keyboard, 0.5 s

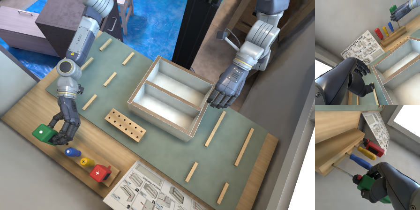R -307 640 116, -61 20 -77, 79 6 -61, 36, tips 13 19 124, 20 70 126, 4 70 126, -12 70 122, -28 69 110. L 244 582 259, -9 99 -15, 52 17 83, 33, tips 15 -22 124, 21 -71 125, 4 -71 125, -12 -71 122, -27 -73 109. Base. Camera 840, 7 93 35, 100 -7 0

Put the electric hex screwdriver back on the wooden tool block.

R> f7 x15 thumb 5 1 1 index 0 -1 -1 middle 0 1 1 little -1 1 -1
